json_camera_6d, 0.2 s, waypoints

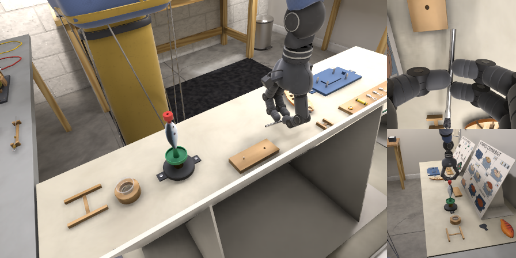R 247 -25 640, 9 75 65, -35 -59 73, 0, tips 0 -12 159, 15 9 161, -15 9 161. Base. Camera 484, -10 -74 -66
{"arm": {"position": [0.247, -0.025, 0.640], "rotation": [-0.932, 0.293, -0.212, -0.350, -0.588, 0.729], "gripper": 0.000, "thumb": [0.000, -0.012, 0.159], "index": [0.015, 0.009, 0.161], "middle": [-0.015, 0.009, 0.161]}, "base": [0.000, 0.000, 0.000]}

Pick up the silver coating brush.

{"arm": {"position": [0.205, -0.034, 0.598], "rotation": [-0.997, 0.070, -0.012, -0.055, -0.653, 0.756], "gripper": 0.000, "thumb": [0.000, -0.009, 0.157], "index": [0.015, 0.006, 0.159], "middle": [-0.015, 0.006, 0.159]}, "base": [0.000, 0.000, 0.000]}
